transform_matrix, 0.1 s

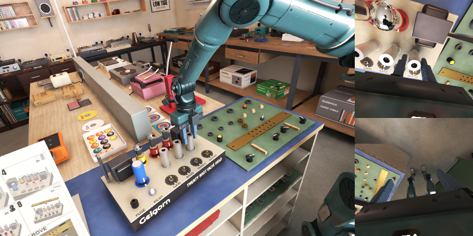R 481 -10 324, 0 0 -100, 0 -100 0, 110. L 81 647 108, 0 0 -100, 79 -61 0, 35. Base. Camera -475 520 542, 82 24 -52, 21 -97 -12
right matrix: 1.000 -0.001 0.000 0.481 -0.001 -1.000 0.000 -0.010 0.000 0.000 -1.000 0.324; gripper: 0.110
left matrix: 0.608 0.794 0.000 0.081 0.794 -0.608 -0.001 0.647 -0.001 0.001 -1.000 0.108; gripper: 0.035
base: 0.000 0.000 0.000

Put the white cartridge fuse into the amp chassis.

left matrix: 0.608 0.794 0.000 0.081 0.794 -0.608 -0.002 0.647 -0.001 0.001 -1.000 0.126
